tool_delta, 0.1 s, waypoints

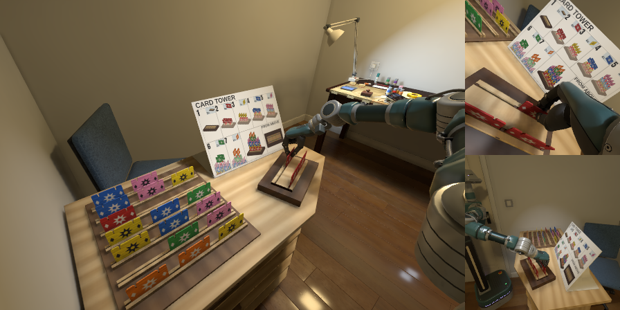R 241 461 698, -5 100 0, -84 -4 54, 0, tips 15 39 124, 23 52 125, 7 52 125, -10 43 56, -22 41 51. Base. Camera 544, 1 56 83, 100 -2 0

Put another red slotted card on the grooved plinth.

R500500499500500500501t500498500i500501500m500501500r500500500l500500500 B500500500
